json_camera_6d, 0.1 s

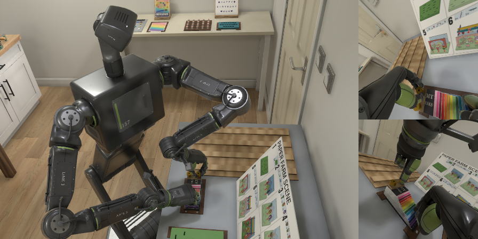R 44 309 1251, 34 51 79, 86 -51 -4, 0, tips 21 44 80, 17 48 125, 6 44 74, -10 40 66, -22 38 60. L 78 221 1310, 8 78 62, -86 38 -35, 12, tips 16 -33 124, 24 -59 126, 6 -61 126, -10 -43 55, -22 -42 51. Base. Camera 1069, -7 -78 -63
{"right": {"position": [0.044, 0.309, 1.251], "rotation": [-0.377, -0.692, 0.615, 0.860, -0.508, -0.045], "gripper": 0.000, "thumb": [0.021, 0.044, 0.080], "index": [0.017, 0.048, 0.125], "middle": [0.006, 0.044, 0.074], "ring": [-0.010, 0.040, 0.066], "little": [-0.022, 0.038, 0.060]}, "left": {"position": [0.078, 0.221, 1.310], "rotation": [0.510, 0.504, -0.697, -0.856, 0.377, -0.353], "gripper": 0.012, "thumb": [0.016, -0.033, 0.124], "index": [0.024, -0.059, 0.126], "middle": [0.006, -0.061, 0.126], "ring": [-0.010, -0.043, 0.055], "little": [-0.022, -0.042, 0.051]}, "base": [0.000, 0.000, 0.000]}

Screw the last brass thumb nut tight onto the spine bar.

{"right": {"position": [0.044, 0.309, 1.251], "rotation": [-0.376, -0.692, 0.615, 0.861, -0.507, -0.044], "gripper": 0.000, "thumb": [0.021, 0.044, 0.080], "index": [0.017, 0.048, 0.125], "middle": [0.006, 0.044, 0.074], "ring": [-0.010, 0.040, 0.067], "little": [-0.022, 0.038, 0.060]}, "left": {"position": [0.077, 0.222, 1.310], "rotation": [0.394, 0.544, -0.741, -0.916, 0.303, -0.264], "gripper": 0.000, "thumb": [0.013, -0.047, 0.119], "index": [0.022, -0.051, 0.123], "middle": [0.006, -0.053, 0.122], "ring": [-0.010, -0.043, 0.056], "little": [-0.022, -0.041, 0.051]}, "base": [0.000, 0.000, 0.000]}
